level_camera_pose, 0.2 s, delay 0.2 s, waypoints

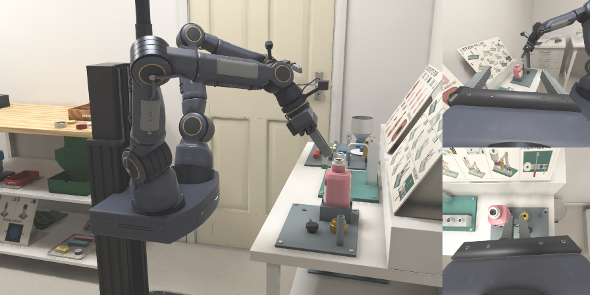R 260 308 1118, 56 82 -12, -21 0 -98, 10. L 211 163 1595, 18 7 -98, -96 22 -16, 110. Base. Camera 519, 0 26 97, 100 2 0
R565577530556582488479500402010 L553541649518507402404522484110 B500500500

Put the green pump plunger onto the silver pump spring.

R577573542557582493486501401000
